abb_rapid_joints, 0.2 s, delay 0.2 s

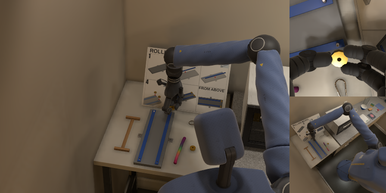R joints 117 8 -131 80 -56 32 -159, 891 -3 53, 0 1 -100, 78 -62 0, 14, tips 0 -20 158, 15 18 160, -15 16 160. Torso joints 635. Base. Camera -790 327 1527, 77 -9 -63, -12 -99 0
MoveAbsJ [116.6,7.7,-131.3,80.4,-56.5,31.6,-158.7], vmax, fine, tool0;
g_MoveTo 14.2;
Set_thumb [0.0,-19.9,158.1];
Set_index [15.2,17.7,159.7];
Set_middle [-15.2,16.1,159.7];
Set_torso [634.7];
Set_base [0.0,0.0,0.0];

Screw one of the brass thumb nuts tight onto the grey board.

MoveAbsJ [116.3,7.0,-131.3,79.9,-56.6,31.2,-158.3], vmax, fine, tool0;
g_MoveTo 0.6;
Set_thumb [0.0,-15.2,156.2];
Set_index [15.2,12.9,157.8];
Set_middle [-15.2,12.2,157.8];
Set_base [0.0,0.1,0.0];
